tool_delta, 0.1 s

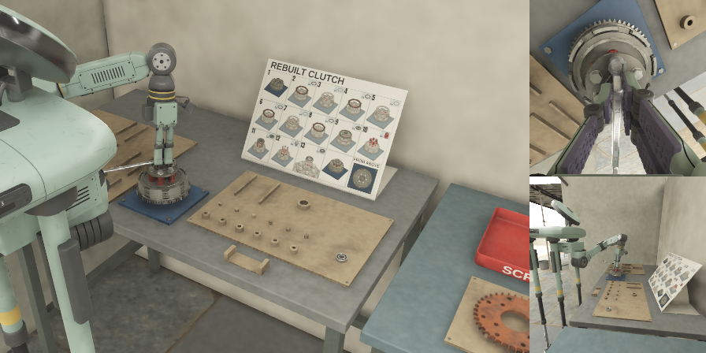R -240 735 1257, -4 98 -18, 46 -14 -88, 10. Base. Camera 856, 1 53 85, 100 -3 0

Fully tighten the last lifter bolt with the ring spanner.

R508489497508493557490 B500500500
